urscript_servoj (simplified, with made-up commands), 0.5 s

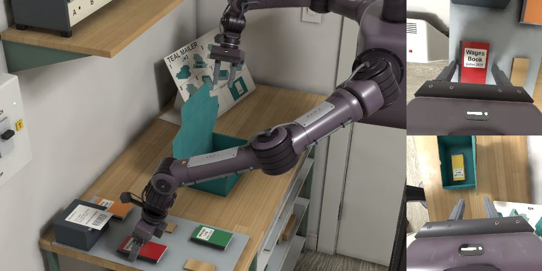R joints 85 45 -84 74 -76 17 37, 586 -202 232, 5 43 -90, 99 -13 0, 45. L joints 62 47 -84 47 -47 -2 83, 630 441 31, 34 -3 -94, -7 -100 0, 84. Torso joints 850. Base. Camera 47 1624 1199, 27 -81 -53, -95 -31 -1
right: servoj([1.4774, 0.7906, -1.4680, 1.2885, -1.3191, 0.2905, 0.6501])
right: rq_move(152)
left: servoj([1.0905, 0.8200, -1.4577, 0.8259, -0.8182, -0.0336, 1.4498])
left: rq_move(61)
set_torso([0.850])
set_base([0.000, 0.000, 0.0000])

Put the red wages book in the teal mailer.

right: servoj([1.4775, 0.7884, -1.4690, 1.2850, -1.3193, 0.2915, 0.6487])
left: servoj([1.0913, 0.8182, -1.4580, 0.8240, -0.8181, -0.0334, 1.4496])
left: rq_move(121)
set_base([0.000, 0.000, 0.0001])
